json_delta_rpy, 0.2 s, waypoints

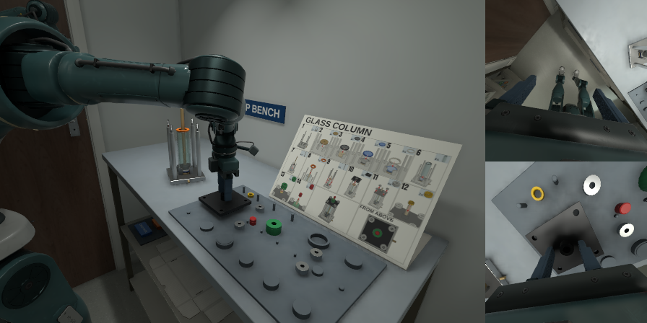R 337 -466 54, 0 0 -100, -80 -60 0, 46. L 393 137 338, 0 0 -100, 0 -100 0, 110. Base. Camera -299 -676 412, 91 22 -36, 25 -97 3

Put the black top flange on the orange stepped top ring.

{"right": {"position": {"x": 0.0, "y": 0.0, "z": -7.0}, "rotation": {"roll": 0.0, "pitch": -0.1, "yaw": 0.0}}, "left": {"position": {"x": -0.1, "y": 0.1, "z": 0.0}}, "base": {"forward": -0.1, "left": 0.0, "turn_left": 0.0}}
